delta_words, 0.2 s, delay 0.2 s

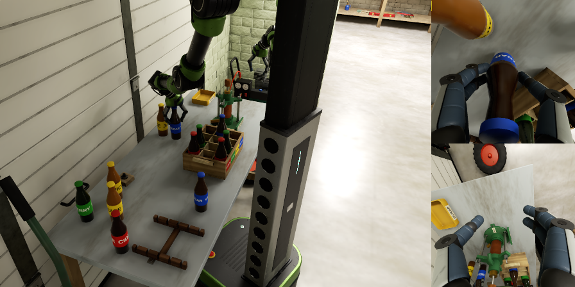R 267 797 1940, 0 100 0, 88 0 -48, 68, tips 0 -43 145, 12 42 147, -12 42 147. L -186 914 1551, 0 100 0, 96 0 26, 46, tips 0 32 145, 12 -30 146, -12 -32 146. Base. Camera 1040, 1 56 83, 100 -2 0

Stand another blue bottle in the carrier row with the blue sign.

R right 1 near 1 tipaway 0 open 1t500500500i500500500m500500500 L right 63 up 85 near 13 ccw 7 close 15t500474491i500522494m500523494 B500500500
